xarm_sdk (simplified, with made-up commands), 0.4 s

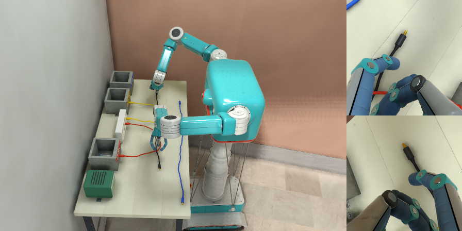R 420 -396 97, 10 -53 -84, -16 83 -54, 0, tips 0 24 79, 17 0 123, 0 -6 96, -16 0 123. L 412 158 94, 6 54 -84, 7 84 55, 0, tips 0 -23 80, 17 0 123, 0 6 96, -17 0 123. Base. Camera 427 1278 1373, -6 -74 -67, -100 5 3
right.set_servo_cartesian([420.3, -396.1, 96.9, -147.2, -0.2, -169.2])
right.set_gripper_position(0)
right.move_thumb(0.0, 23.6, 79.5)
right.move_index(16.8, 0.0, 122.9)
right.move_middle(0.0, -6.0, 95.7)
right.move_ring(-16.5, 0.0, 122.7)
left.set_servo_cartesian([412.4, 158.1, 93.8, 146.9, 0.5, 174.9])
left.set_gripper_position(0)
left.move_thumb(0.0, -23.2, 79.5)
left.move_index(16.7, 0.0, 122.8)
left.move_middle(0.0, 6.2, 96.1)
left.move_ring(-16.8, 0.0, 123.0)
base.move(0.0, 0.0, 0.0)

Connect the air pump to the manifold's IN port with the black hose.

right.set_servo_cartesian([414.3, -410.6, 64.0, -147.2, -0.3, -179.0])
right.move_thumb(0.0, 23.7, 85.3)
right.move_index(16.7, 0.0, 122.9)
right.move_middle(0.0, -13.8, 83.5)
right.move_ring(-16.4, 0.0, 122.7)
left.set_servo_cartesian([407.2, 166.2, 65.0, 146.8, 0.2, 181.1])
left.move_thumb(0.0, -23.2, 85.0)
left.move_index(17.1, 0.0, 122.9)
left.move_middle(0.0, 13.8, 82.9)
left.move_ring(-17.3, 0.0, 123.1)
